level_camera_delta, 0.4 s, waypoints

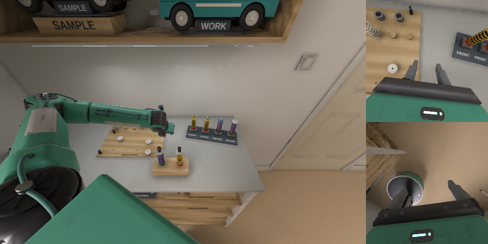R 551 514 7, 0 100 0, 86 0 -51, 110. L -96 569 553, 6 87 49, 99 0 -13, 47. Base. Head 31 41. Camera 660, 0 66 75, 100 0 0

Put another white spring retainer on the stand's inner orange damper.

R500500500500500500500 L386535491500500500500 B500500500 E499500
